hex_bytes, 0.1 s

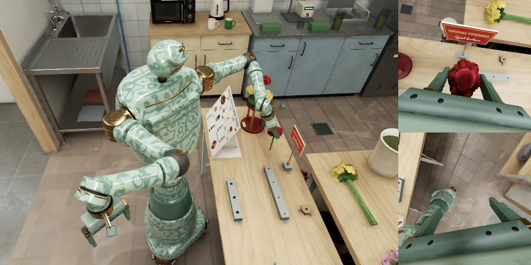R -256 805 393, 0 100 0, -70 0 -72, 110. L 432 1004 1047, 50 87 0, -1 0 -100, 67. Base. Camera 2118, 1 70 72, 100 -2 0

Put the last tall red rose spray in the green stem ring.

8008008008008008000008176DC7AF85880175767C800800800
